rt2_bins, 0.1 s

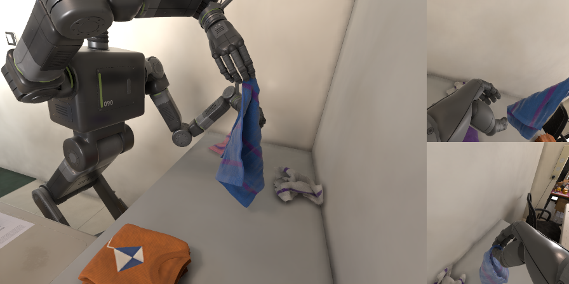R 531 7 1239, 47 35 -81, 50 -86 -8, 0, tips 16 43 122, 21 57 125, 4 56 124, -12 52 122, -27 54 109. L 483 246 1041, 20 -93 -31, -98 -21 0, 43, tips 15 -18 124, 21 -76 125, 4 -76 125, -13 -76 122, -27 -79 109. Base. Camera 715 -563 1304, -38 83 -40, 89 45 9

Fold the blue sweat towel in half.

0 128 128 128 128 128 128 255 128 128 128 128 128 128 128 128 128 128 128 128 128 128 128 128 128 128 128 128 128 140 128 128 128 128 128 128 128 128 128 128 128 128 128 128 128 128 128 128
